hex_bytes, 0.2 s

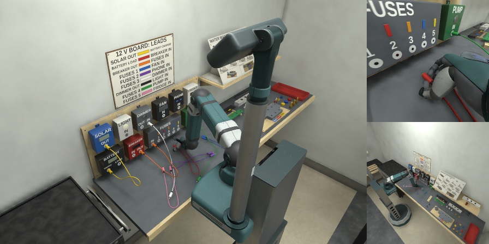R -58 1113 1308, -61 77 16, 31 5 95, 9, tips 18 30 107, 18 63 107, 6 44 74. Base. Camera 1951, 0 57 82, 100 0 0

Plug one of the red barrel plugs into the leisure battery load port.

800800800800800800F217FD7FB8028037EF800800800800800800800
